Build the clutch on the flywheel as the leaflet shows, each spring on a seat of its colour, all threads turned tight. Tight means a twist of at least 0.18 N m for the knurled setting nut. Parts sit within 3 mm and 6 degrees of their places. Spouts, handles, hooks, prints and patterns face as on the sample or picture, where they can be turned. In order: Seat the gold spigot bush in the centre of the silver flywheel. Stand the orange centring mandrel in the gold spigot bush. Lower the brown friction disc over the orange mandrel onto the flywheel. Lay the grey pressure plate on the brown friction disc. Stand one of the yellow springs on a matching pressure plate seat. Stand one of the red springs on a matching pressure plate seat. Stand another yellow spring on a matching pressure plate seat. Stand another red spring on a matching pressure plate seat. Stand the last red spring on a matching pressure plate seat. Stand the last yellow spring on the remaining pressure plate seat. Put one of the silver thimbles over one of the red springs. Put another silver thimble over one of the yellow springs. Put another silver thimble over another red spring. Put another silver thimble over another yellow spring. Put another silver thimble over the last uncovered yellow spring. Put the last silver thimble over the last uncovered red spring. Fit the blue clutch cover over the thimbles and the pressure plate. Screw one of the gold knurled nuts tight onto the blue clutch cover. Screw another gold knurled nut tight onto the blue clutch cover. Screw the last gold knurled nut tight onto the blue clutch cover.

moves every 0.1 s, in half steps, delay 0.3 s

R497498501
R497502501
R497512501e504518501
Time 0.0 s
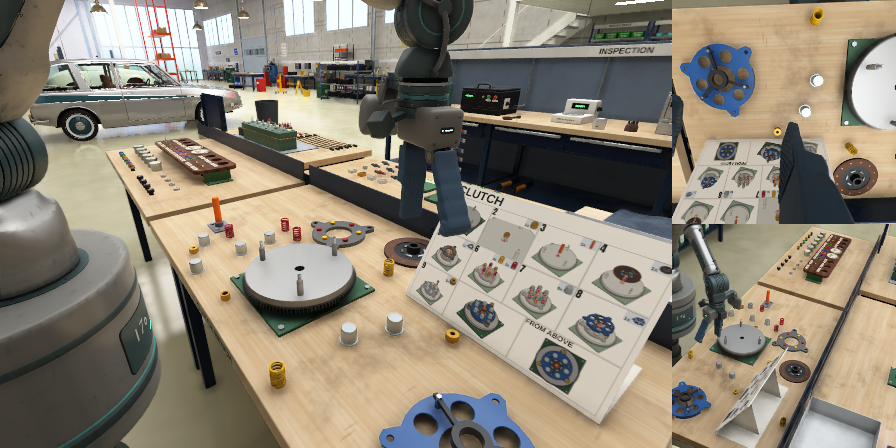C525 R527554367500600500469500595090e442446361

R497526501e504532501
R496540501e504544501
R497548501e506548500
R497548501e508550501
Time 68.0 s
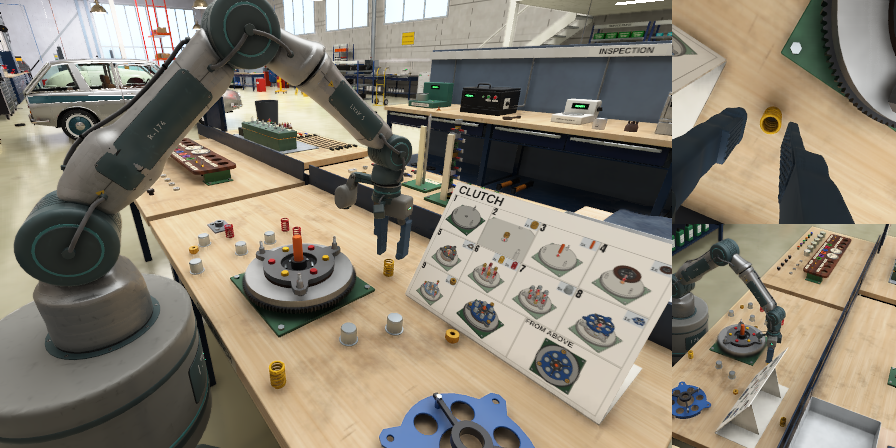C525 R528612441500600500421500561040e461490405

R499514496
R499506496
hold
hold
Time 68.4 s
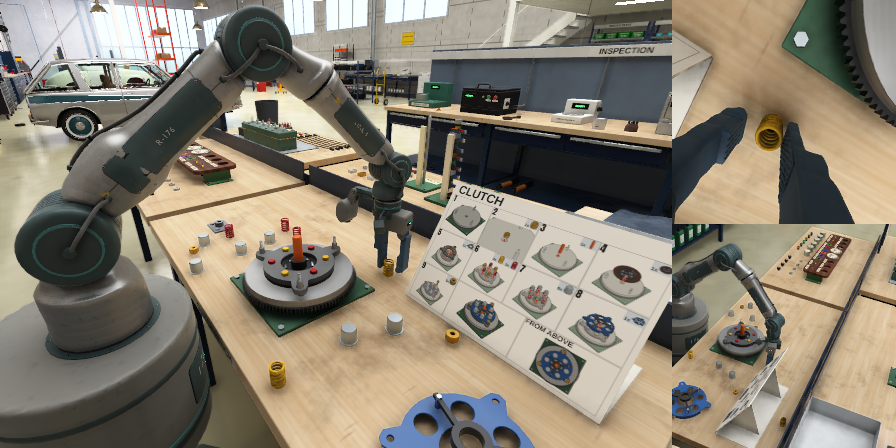C525 R528621441500600500421500562040e465495406

R498496499501500498460
hold
hold
hold
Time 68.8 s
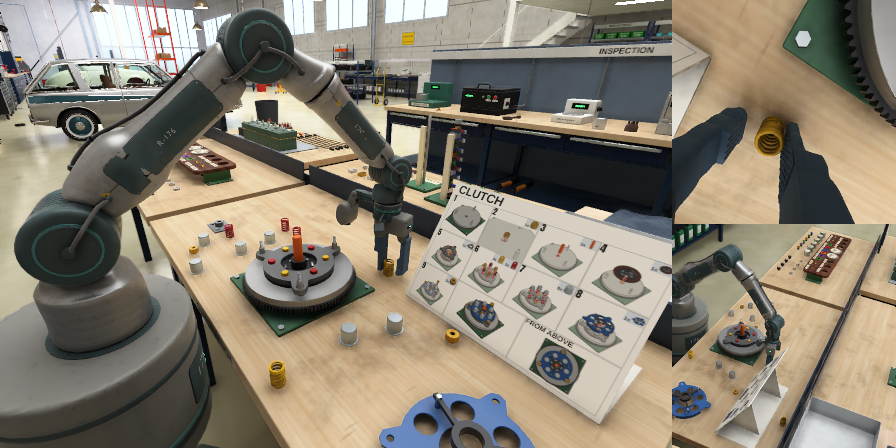C525 R528622441500600500421500562040e465495406

hold
hold
hold
hold
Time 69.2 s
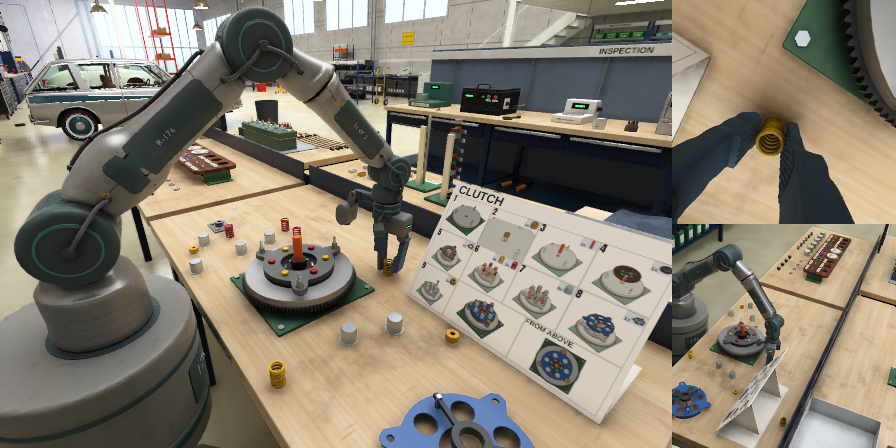C525 R528622441501600500421500562025e465495406

R499484497
R492466497500502500500
R471444492500506500500
R448430486500510500500
R426430480502514501500
R412440478501516503500
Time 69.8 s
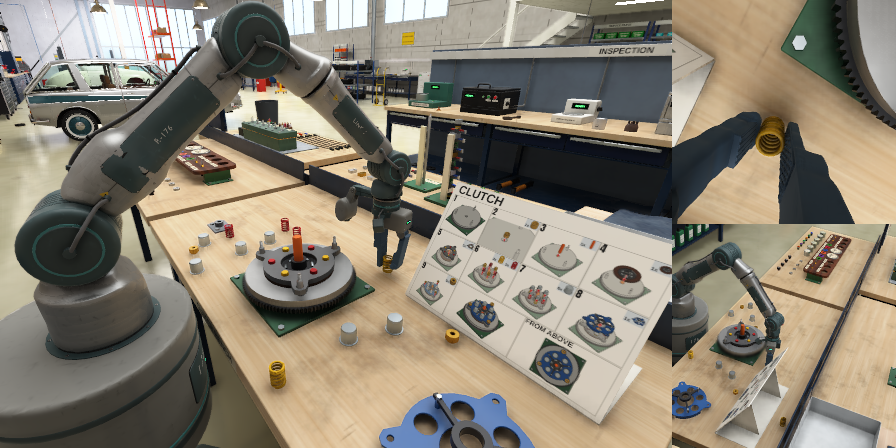C525 R527618441500600500422500562025e463493406

R404452477499516502500
R402460476499518502500
R402468476499518502500
R407480476501518503500
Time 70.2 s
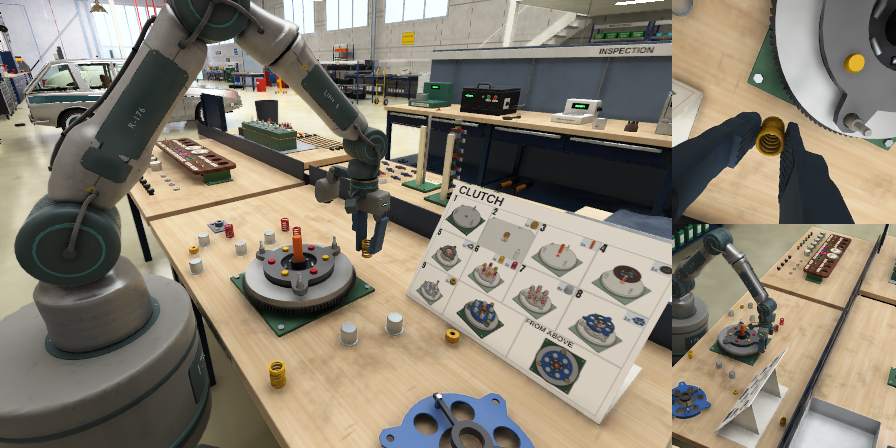C525 R512605437501600501429500570025e451480400

R433496480501514503500
R460508488499508502500
R482508496
hold
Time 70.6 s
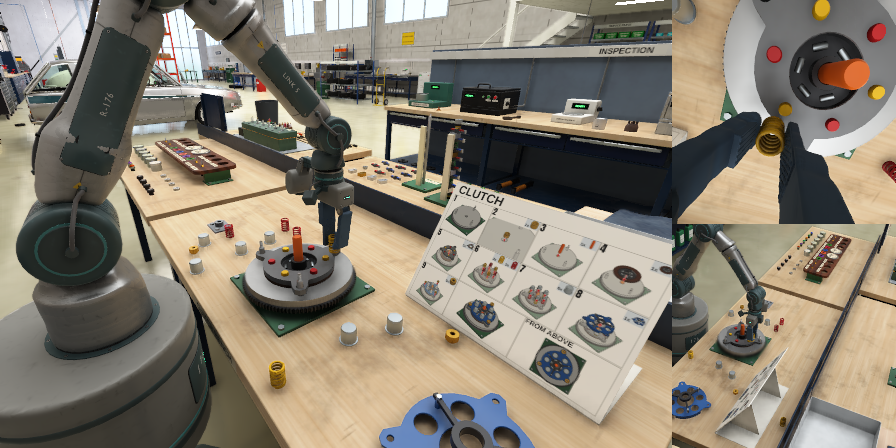C525 R495600433501600501437500578025e436470395

R499498497
hold
R499498497
hold
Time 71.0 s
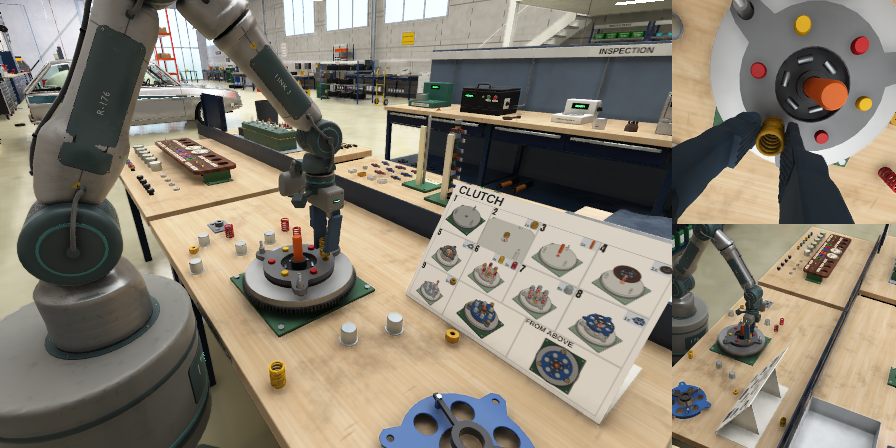C525 R489601431500600501440499580025e434469394

hold
R500500500
R500504500
R499508497
R499510497
R499512497
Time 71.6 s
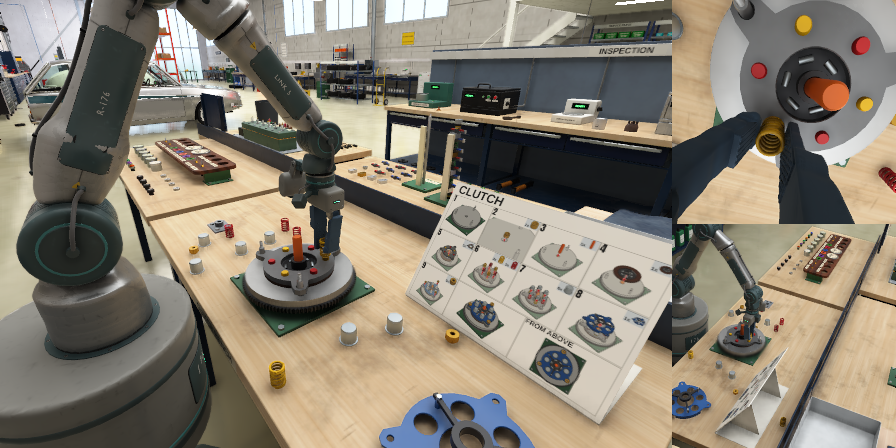C525 R489602431500600501440499580025e434469394

R498508499
R498502499
hold
hold
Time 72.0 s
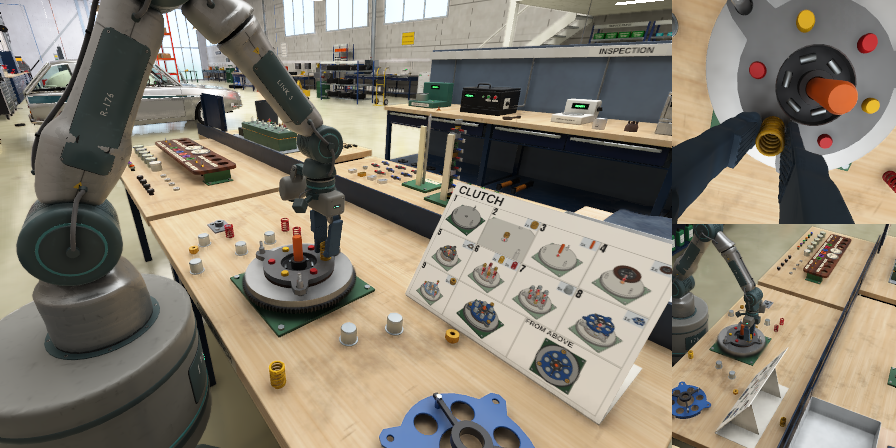C525 R490604431500600501440499580025e435470395

R499500497502500501510
R499500497502500501509
hold
hold
hold
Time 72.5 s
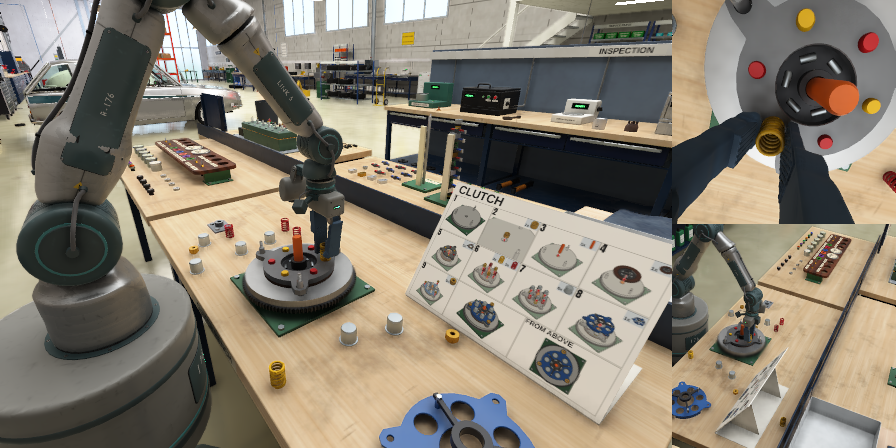C525 R490604431500600501440499580025e436470395

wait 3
R497496501
R497492501
R497478501
R495464502
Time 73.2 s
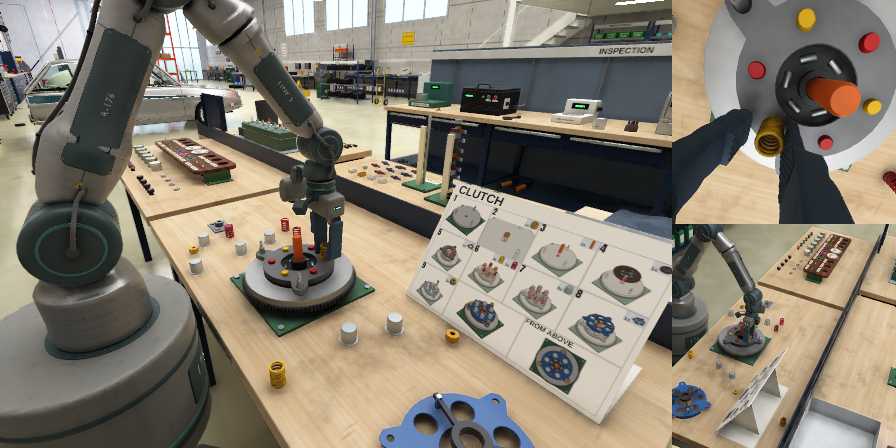C525 R489605431500600501440499580035e436470395

R489448519
R480444544
R470462572
R459490592498500499500
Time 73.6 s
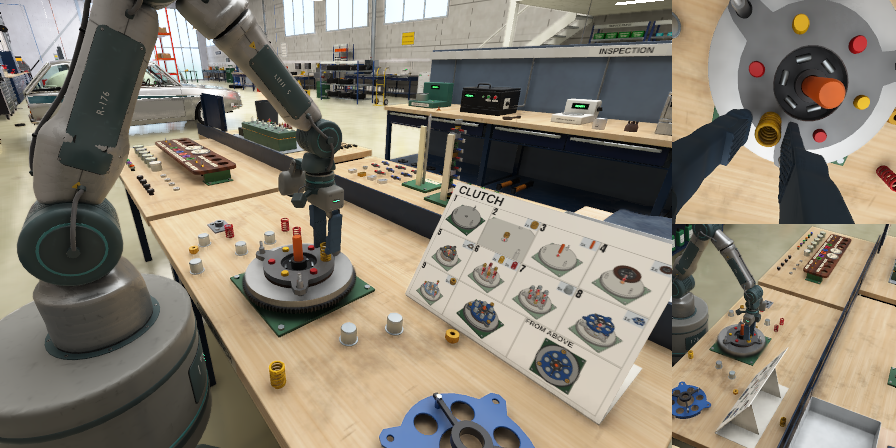C525 R489600432500600501440499580035e433469394

R458510602
R456516601500500500506
R456520599
R457522597
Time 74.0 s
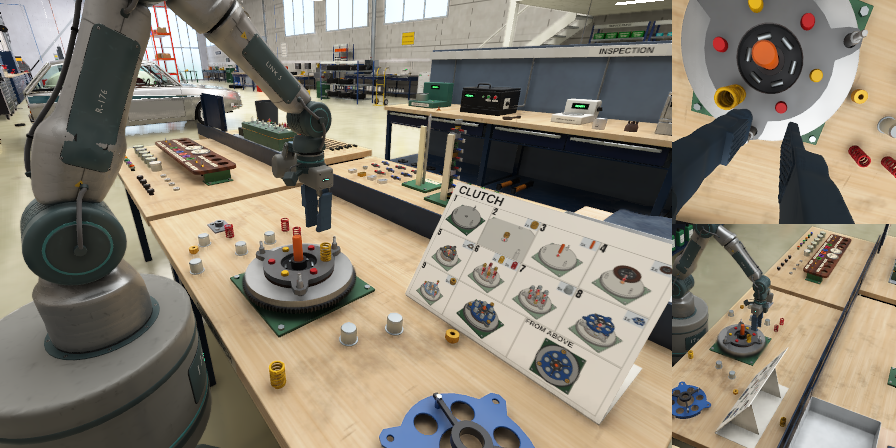C525 R482594448500600500440500580035e429468397

R457526597
R458530595
R460534594
R464538585
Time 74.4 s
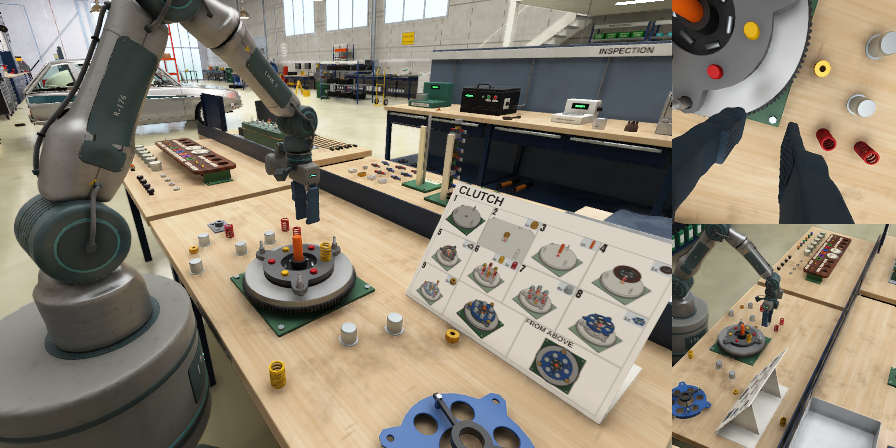C525 R474599469500600500440500580041e429473410

R474534561
R484528534
R493514513
hold
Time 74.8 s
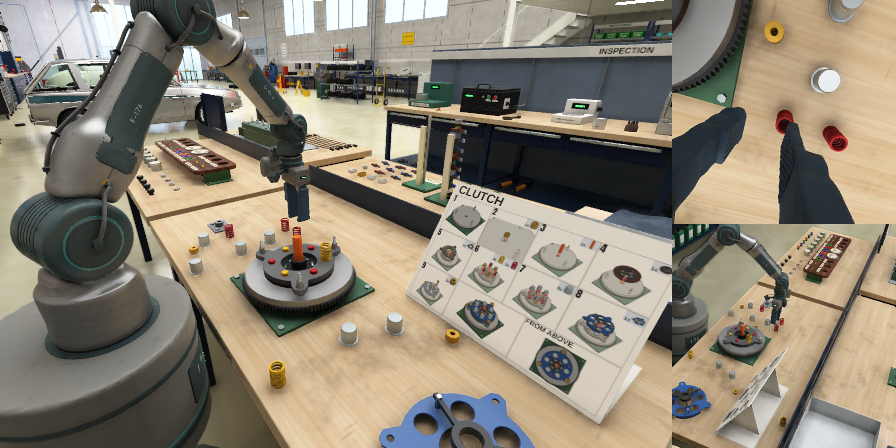C525 R466607488500600499440501580041e429481423

hold
hold
hold
R501510498
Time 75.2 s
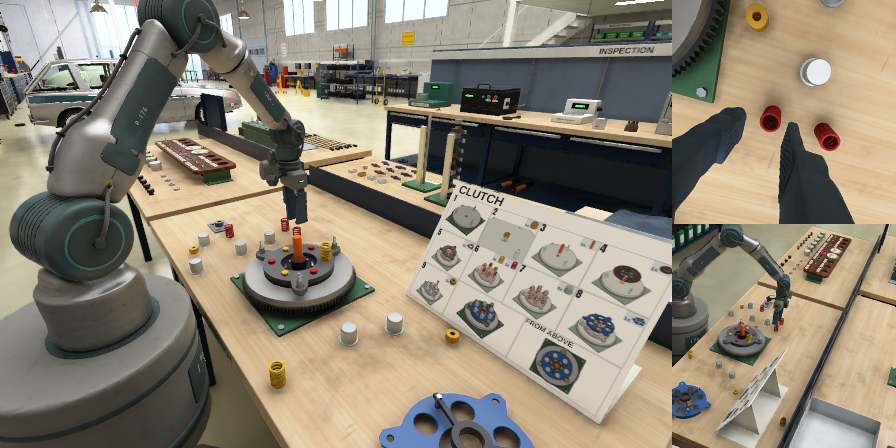C525 R465609491500600500440500580041e429484427

R501522496
R501540496
R501548496
R499544496
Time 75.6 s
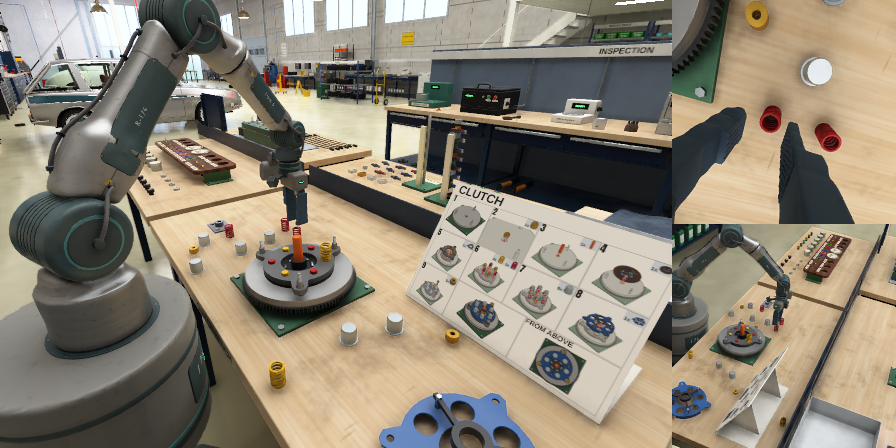C525 R465611491500600500440500580041e429484428

R499530496
R499514496
hold
hold
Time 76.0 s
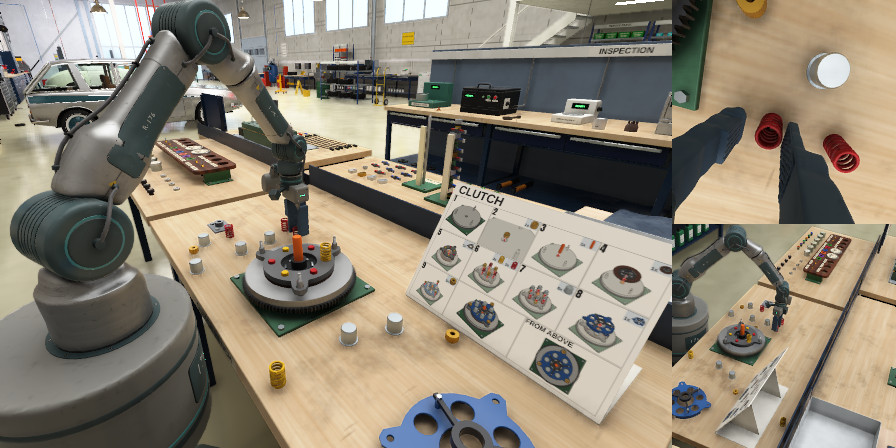C525 R465620491500600500440500580041e432488432

R499496497500500500460
hold
hold
hold
hold
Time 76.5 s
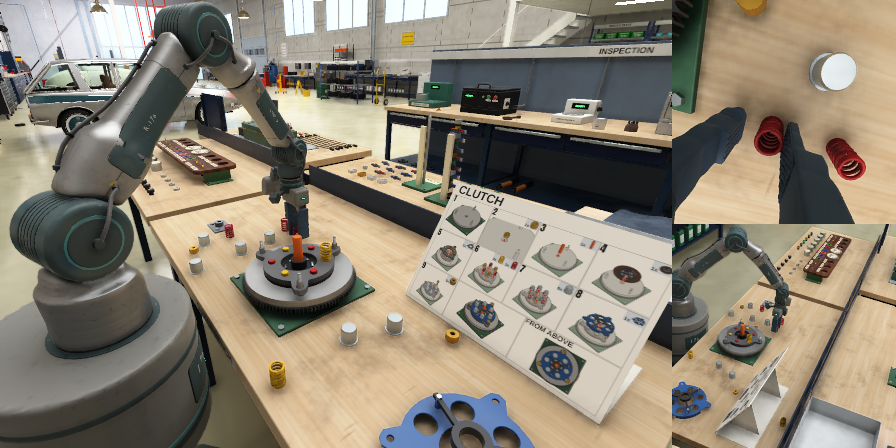C525 R465622490500600500440500580041e432489432

hold
R501486496
R501472490
R509454467500504500500
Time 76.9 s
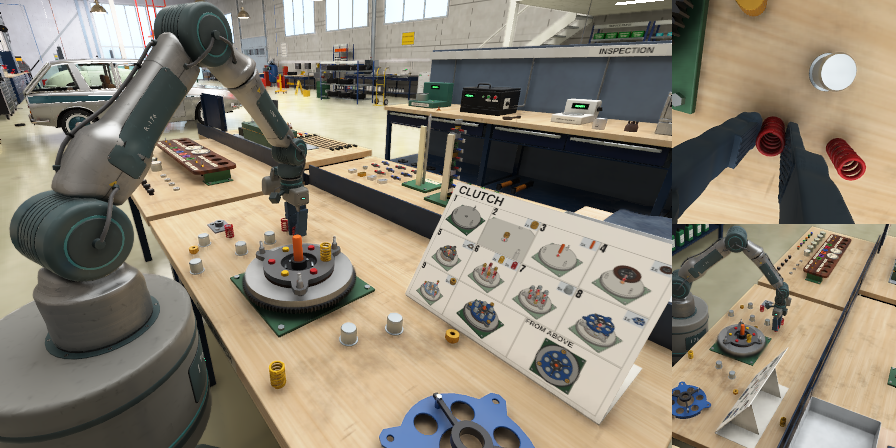C525 R465622490500600500440500580025e432489432

R516446442500506500500
R523444423500506500500
R526450416500506500500
R527456412498506499500
